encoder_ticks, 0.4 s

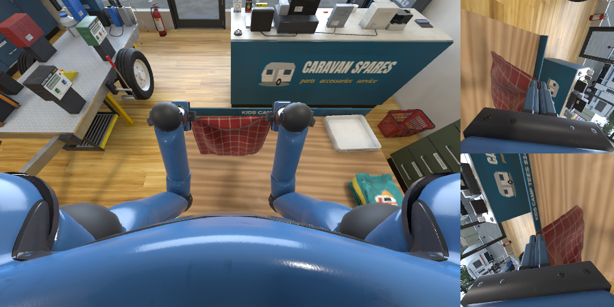R joints -10 15 142 -7 -115 -86, 512 -169 403, 67 0 -74, -74 0 -67, 2. L joints -10 15 142 -8 -115 -86, 513 163 403, 67 0 -74, 74 0 67, 6. Torso joints 767. Base. Head 0 62. Camera 95 0 873, 47 0 -88, 0 -100 0
1939,2217,3669,1964,739,1071,2,1929,2221,3664,1960,735,1073,6,767,0,0,2048,2048,2754

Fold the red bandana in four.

1939,2217,3668,1964,738,1071,0,1929,2221,3664,1961,736,1073,0,767,0,0,2048,2048,2754
